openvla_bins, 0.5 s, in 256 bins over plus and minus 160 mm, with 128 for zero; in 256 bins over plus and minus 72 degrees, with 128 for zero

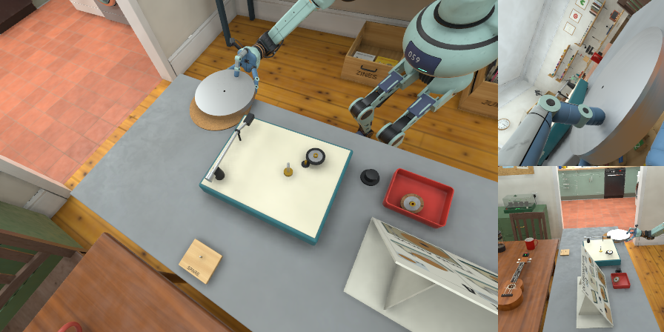R -59 -333 831, -54 67 -51, 3 62 78, 135, tips 0 21 118, 85 58 133, -84 58 133. Base. Camera 625, -15 -46 -87

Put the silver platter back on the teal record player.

127 123 120 124 126 130 216 128 128 128 128 128 128 128 128 128 128 128 128
